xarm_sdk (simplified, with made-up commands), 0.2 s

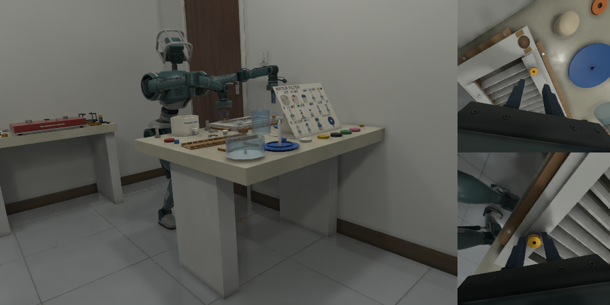R 318 164 793, 0 0 -100, 76 65 0, 33. L 580 385 892, 0 0 -100, 67 -74 0, 36. Base. Camera 1826 -1472 1055, -66 72 -22, 75 66 -6
right.set_servo_cartesian([317.5, 164.3, 793.2, -180.0, 0.0, 130.4])
right.set_gripper_position(252)
left.set_servo_cartesian([580.1, 385.4, 892.0, -180.0, 0.0, 42.0])
left.set_gripper_position(280)
base.move(0.0, 0.0, 0.0)

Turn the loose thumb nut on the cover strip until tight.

right.set_servo_cartesian([318.5, 164.3, 793.2, -180.0, 0.0, 155.4])
right.set_gripper_position(307)
left.set_servo_cartesian([580.2, 385.3, 892.1, -180.0, 0.0, 42.0])
base.move(0.0, -0.1, 0.0)
